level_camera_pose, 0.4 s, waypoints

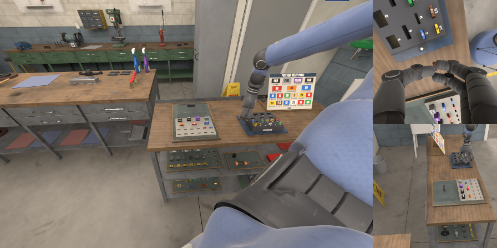R 357 524 673, -4 100 -2, -31 -3 -95, 0, tips 0 -11 159, 15 9 160, -15 5 158. Base. Head -37 40. Camera 612, 0 65 76, 100 0 0
R589631418496600498469497405000t500500500i500500500m500500500 B500500500 E500500

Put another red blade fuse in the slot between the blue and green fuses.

R611631421495600496469495405000t500503498i500496498 E501500
